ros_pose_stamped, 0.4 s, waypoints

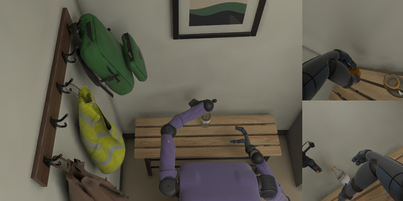R 586 -163 212, 43 88 -18, 90 -44 0, 83, tips 17 -11 104, 26 92 107, 7 92 107. L 758 73 260, -1 0 -100, -70 -72 1, 21, tips 20 -26 105, 26 -63 106, 7 -63 106. Camera -302 217 2216, 50 7 -86, 1 -100 -7
right_pose: {position: {x: 0.5859, y: -0.1632, z: 0.2125}, orientation: {x: -0.652, y: -0.405, z: -0.543, w: 0.341}}
right_gripper: {position: 0.0826}
right_thumb: {thumb_x: 0.0167, thumb_y: -0.0109, thumb_z: 0.1042}
right_index: {index_x: 0.0263, index_y: 0.0918, index_z: 0.1066}
right_middle: {middle_x: 0.0072, middle_y: 0.0918, middle_z: 0.1066}
left_pose: {position: {x: 0.7584, y: 0.0726, z: 0.2604}, orientation: {x: 0.926, y: -0.377, z: -0.005, w: 0.002}}
left_gripper: {position: 0.0211}
left_thumb: {thumb_x: 0.0197, thumb_y: -0.0260, thumb_z: 0.1050}
left_index: {index_x: 0.0263, index_y: -0.0627, index_z: 0.1061}
left_middle: {middle_x: 0.0072, middle_y: -0.0627, middle_z: 0.1061}

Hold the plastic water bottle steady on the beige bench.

right_pose: {position: {x: 0.5860, y: -0.1633, z: 0.2123}, orientation: {x: -0.652, y: -0.405, z: -0.543, w: 0.341}}
right_thumb: {thumb_x: 0.0167, thumb_y: -0.0108, thumb_z: 0.1042}
left_pose: {position: {x: 0.7693, y: -0.0010, z: 0.2638}, orientation: {x: 0.926, y: -0.377, z: -0.004, w: 0.001}}
left_gripper: {position: 0.0059}
left_thumb: {thumb_x: 0.0166, thumb_y: -0.0481, thumb_z: 0.0962}
left_index: {index_x: 0.0263, index_y: -0.0468, index_z: 0.1010}
left_middle: {middle_x: 0.0072, middle_y: -0.0541, middle_z: 0.1036}
